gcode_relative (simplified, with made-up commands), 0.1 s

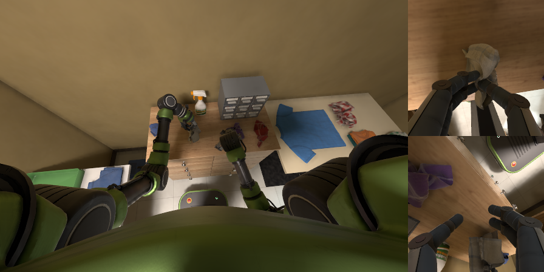R 419 -131 278, 16 21 -97, -80 60 0, 41, tips 0 -30 146, 12 28 147, -12 28 146. L 532 50 288, -1 -8 -100, -19 -98 8, 0, tips 0 11 145, 12 -2 146, -12 -2 146. Base. Camera 96 -5 1015, 45 -4 -89, -8 -100 0

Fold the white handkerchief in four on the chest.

T1 G91 G1 X0.0 Y0.0 Z0.0 A0.0 B0.0 C0.0 S40.7
T2 G91 G1 X0.9 Y-5.3 Z2.0 A-1.8 B0.1 C1.3 S0.0
